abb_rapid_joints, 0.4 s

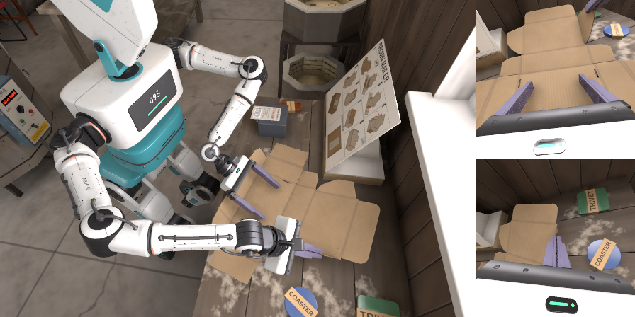R joints 94 33 -104 64 105 -38 28, 728 -156 857, 56 40 -73, 12 -91 -41, 2. L joints 91 4 -117 105 31 -83 118, 532 -21 780, 81 0 -59, 0 -100 0, 120. Torso joints 249. Base. Camera 716 -472 1634, -33 52 -79, 89 45 -7
T_ROB_R: MoveAbsJ [94.4,32.9,-104.3,64.4,104.6,-37.9,27.6], vmax, fine, tool0;
T_ROB_R: g_MoveTo 1.8;
T_ROB_L: MoveAbsJ [90.5,4.3,-117.0,104.7,30.7,-83.3,117.8], vmax, fine, tool0;
T_ROB_L: g_MoveTo 119.7;
Set_torso [248.8];
Set_base [0.0,0.0,0.0];

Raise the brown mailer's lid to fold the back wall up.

T_ROB_R: MoveAbsJ [83.6,35.9,-90.0,57.0,120.7,-40.8,4.6], vmax, fine, tool0;
T_ROB_R: g_MoveTo 16.8;
T_ROB_L: MoveAbsJ [89.8,4.5,-117.3,104.1,31.5,-82.1,117.5], vmax, fine, tool0;
Set_base [-0.2,0.1,0.0];
